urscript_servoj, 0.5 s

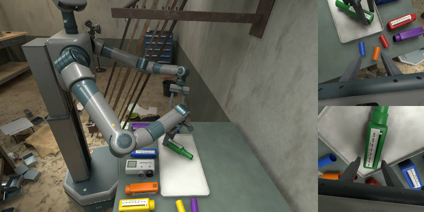R joints 34 48 -38 95 -109 98 85, 536 -352 39, -14 21 -97, -81 -58 -1, 66. L joints 66 -7 -61 55 -106 93 -56, 631 -177 146, -23 -31 -92, -92 38 10, 62. Torso joints 791. Camera 279 -1028 759, 22 81 -54, 97 -24 4
servoj([0.5935, 0.8347, -0.6587, 1.6656, -1.8978, 1.7074, 1.4849]) # right
rq_move(124) # right
servoj([1.1560, -0.1288, -1.0677, 0.9572, -1.8554, 1.6194, -0.9821]) # left
rq_move(132) # left
set_torso([0.791])

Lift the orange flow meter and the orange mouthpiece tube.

servoj([0.5738, 1.0393, -0.6063, 1.8595, -1.8560, 1.7083, 1.3177]) # right
rq_move(112) # right
servoj([1.1386, -0.1124, -1.1049, 0.9897, -1.8952, 1.6329, -1.1496]) # left
